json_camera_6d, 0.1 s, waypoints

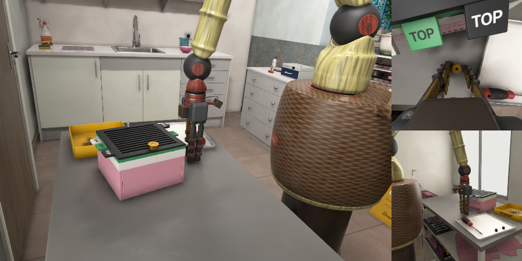R -16 72 906, -7 93 37, -43 -36 83, 33. Camera 434, 7 -92 -37
{"arm": {"position": [-0.016, 0.072, 0.906], "rotation": [-0.902, 0.099, -0.421, -0.426, -0.364, 0.828], "gripper": 0.033}}

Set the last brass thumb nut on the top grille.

{"arm": {"position": [-0.016, 0.073, 0.906], "rotation": [-0.902, 0.102, -0.419, -0.426, -0.364, 0.828], "gripper": 0.023}}
